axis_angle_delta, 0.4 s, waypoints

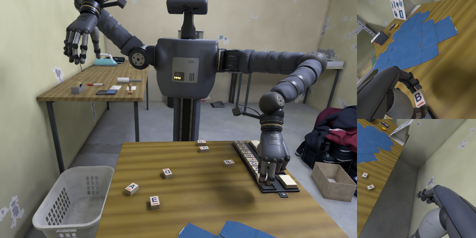R 478 -273 367, 0 0 -100, 100 0 0, 96, tips 15 -12 123, 21 106 124, 4 106 125, -13 107 122, -28 104 102. L 598 293 65, 1 0 -100, -100 0 -1, 31, tips 15 -22 125, 23 -69 125, 6 -69 125, -10 -41 58, -22 -40 53. Base. Camera 1180 111 465, -92 -12 -38, -14 99 3

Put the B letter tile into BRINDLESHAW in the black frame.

right position: 0.0 0.0 0.0
left position: -0.7 0.7 0.1; rotation: 0.00 0.00 -1.00 17.9; gripper: 1.7; thumb: 0.1 -0.8 -0.2; index: -0.1 0.4 -0.1; middle: 0.0 0.4 -0.1; ring: 0.1 0.0 0.0; little: 0.1 0.1 0.0
base: 0.0 0.0 0.0
